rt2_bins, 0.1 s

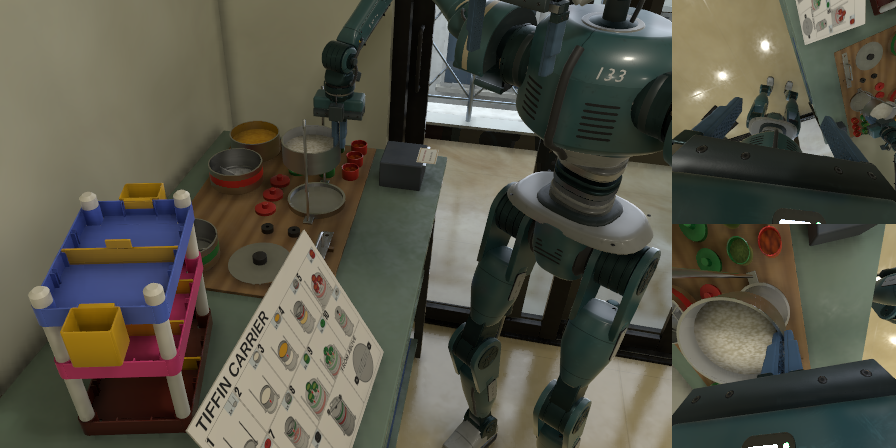R 220 -487 191, -1 -2 -100, -60 80 -1, 4. L 352 16 587, 0 0 -100, 0 -100 0, 110. Base. Camera 1080 488 916, -53 -61 -60, -75 66 -1

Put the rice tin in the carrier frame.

0 127 129 113 127 128 128 255 128 128 128 128 128 128 0 128 128 128
